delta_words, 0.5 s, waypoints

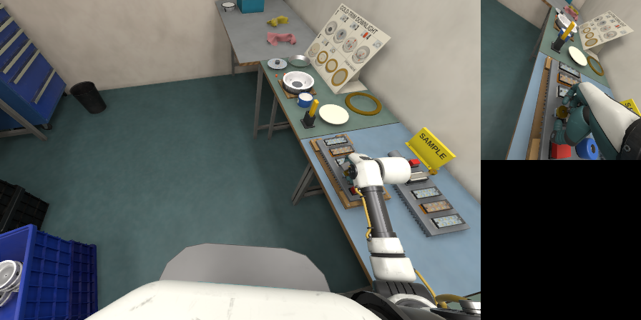R 402 648 386, 0 100 0, 13 0 99, 21, tips 17 22 107, 17 72 107, 7 44 74, -10 40 66, -21 39 59. Base. Camera 709, 0 82 57, 100 0 0

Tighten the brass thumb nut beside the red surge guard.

R away 1 ccw 40t500500500i500500500m500500499r500500500l500500499 B500500500
